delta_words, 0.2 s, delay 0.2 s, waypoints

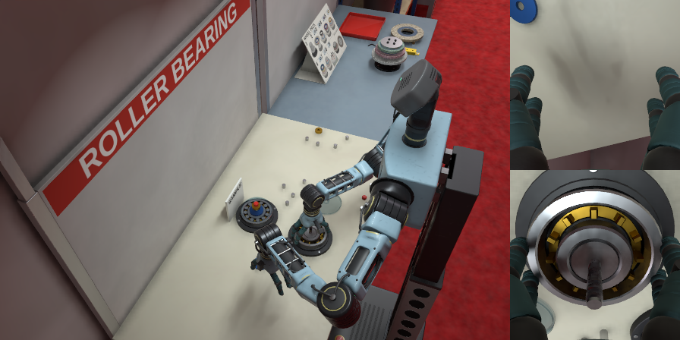R 140 1463 1044, 0 100 0, -94 0 -35, 112, tips 19 -69 129, 19 68 130, -19 68 130, -19 -69 129. L -19 1325 778, 0 100 0, 69 0 -72, 112, tips 19 66 131, 19 -66 131, -19 -66 131, -19 66 131. Base. Camera 1499, -4 72 69, 100 5 0

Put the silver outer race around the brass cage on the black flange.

R down 2 tipaway 0t500499499i500501499m500501500r500499499 L right 0 tipaway 0t500500500r500500500 B500500500
